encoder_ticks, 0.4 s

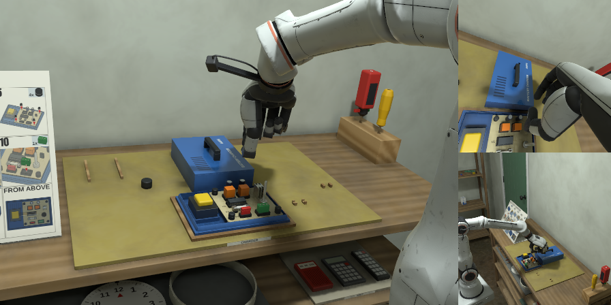R joints 12 -6 115 -30 43 25, 582 -130 931, 3 4 -100, 82 -57 0, 10, tips 25 44 155, 25 89 157, 9 61 105, -14 57 94, -30 55 85. Torso joints 346. Base. Camera -108 389 1310, 75 -52 -41, -53 -84 9
2184,1980,3362,1707,2533,2329,10,25,44,155,25,89,157,9,61,105,-14,57,94,-30,55,85,346,0,0,2048

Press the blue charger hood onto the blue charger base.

2253,2028,3312,2048,2498,1806,10,25,44,155,25,89,156,9,62,105,-14,57,94,-30,55,85,346,0,0,2048
